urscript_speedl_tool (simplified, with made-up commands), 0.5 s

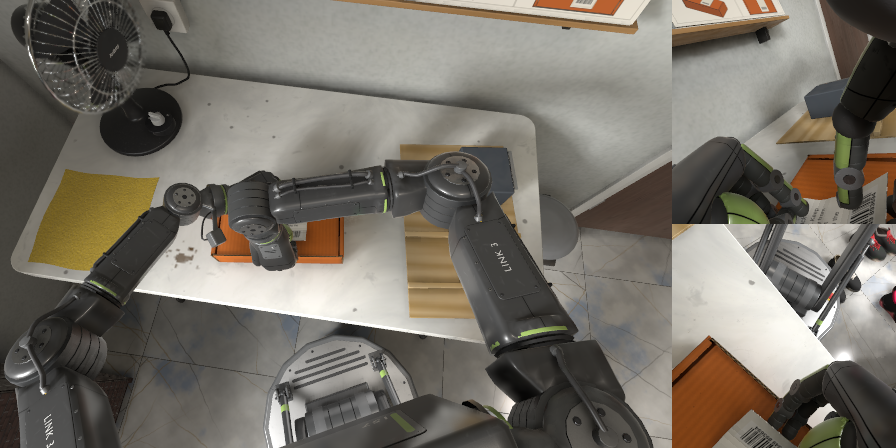R -93 703 232, -1 82 57, 11 57 -82, 15, tips 15 32 125, 24 62 125, 6 62 125, -10 41 65, -22 39 60. L -94 730 309, 53 85 -3, -70 42 -59, 0, tips 16 -48 118, 28 -50 126, 5 -37 118, -10 -41 60, -22 -41 55. Base. Camera 809, 1 94 35, 100 -1 0

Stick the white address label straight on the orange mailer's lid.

right: speedl(in_tool([0.000, 0.000, -0.037, 0.00, 0.00, 0.00]), a=5)
right: rq_move(217)
right: set_thumb([0.000, 0.000, 0.000])
right: set_index([0.000, 0.000, 0.000])
right: set_middle([0.000, 0.000, 0.000])
right: set_ring([0.000, 0.000, 0.000])
right: set_little([0.000, 0.000, 0.000])
left: speedl(in_tool([0.000, 0.000, 0.000, 0.00, 0.00, 0.00]), a=5)
left: rq_move(255)
left: set_thumb([0.000, 0.001, -0.002])
left: set_index([0.000, 0.000, 0.000])
left: set_middle([0.000, 0.000, 0.000])
left: set_ring([0.000, 0.000, 0.000])
left: set_little([0.000, 0.000, 0.000])
set_base([0.000, 0.000, 0.000])
